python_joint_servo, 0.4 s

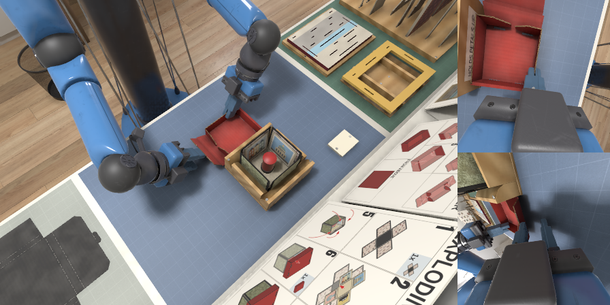R joints 11 6 84 44 -97 -8, 464 -134 33, 1 70 -72, -1 -72 -70, 30. L joints -14 -1 98 27 -90 -75, 414 29 27, -1 -47 -89, -100 1 1, 1. Torso joints 725. Base. Camera 759 -274 694, -34 29 -89, 67 75 -1
right.servo_j([0.192, 0.103, 1.457, 0.764, -1.692, -0.135])
right.gripper.move(0.030)
left.servo_j([-0.242, -0.024, 1.706, 0.472, -1.572, -1.315])
left.gripper.move(0.001)
torso.move(0.725)
base.move(0.000, 0.000, 0.000)

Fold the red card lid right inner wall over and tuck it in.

right.servo_j([0.148, 0.097, 1.479, 0.832, -1.679, -0.084])
left.servo_j([-0.243, -0.020, 1.693, 0.477, -1.554, -1.320])
left.gripper.move(0.000)
